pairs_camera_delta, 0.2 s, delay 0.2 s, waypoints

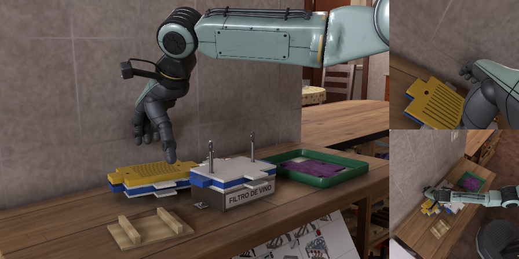R -81 46 804, 4 98 19, -42 -15 90, 115, tips 19 -34 136, 28 145 135, 5 146 136, -17 146 132. Camera 286, -3 -98 -19

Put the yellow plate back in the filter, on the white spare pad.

position x=-2 y=+4 z=+1 rotation rx=+0.3 ry=-0.1 rz=+0.5 grip=-1 thumb thumb_x=+0 thumb_y=+0 thumb_z=+0 index index_x=+0 index_y=+0 index_z=+0 middle middle_x=+0 middle_y=+0 middle_z=+0 ring ring_x=+0 ring_y=-1 ring_z=+0
